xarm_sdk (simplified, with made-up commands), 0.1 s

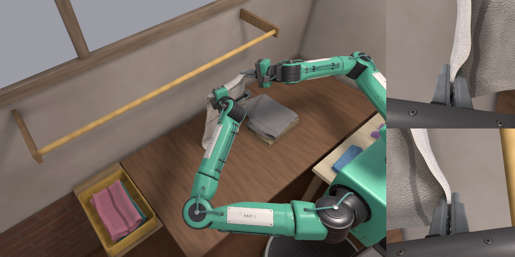R 710 35 477, 85 38 -36, 39 1 92, 3. L 707 196 453, 88 -31 -37, -39 -2 -92, 3. Base. Camera 25 755 1258, 55 -35 -76, -58 -82 -4
right.set_servo_cartesian([710.5, 35.4, 476.5, 111.6, -7.9, 110.7])
right.set_gripper_position(23)
left.set_servo_cartesian([706.7, 196.2, 453.1, -111.9, -7.9, -106.3])
left.set_gripper_position(24)
base.move(0.0, 0.0, 0.0)

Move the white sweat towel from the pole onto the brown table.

right.set_servo_cartesian([679.2, 34.0, 466.0, 113.8, -8.6, 110.4])
right.set_gripper_position(0)
left.set_servo_cartesian([674.5, 195.1, 443.5, -114.5, -8.6, -105.4])
left.set_gripper_position(0)
base.move(0.0, -0.2, 0.0)
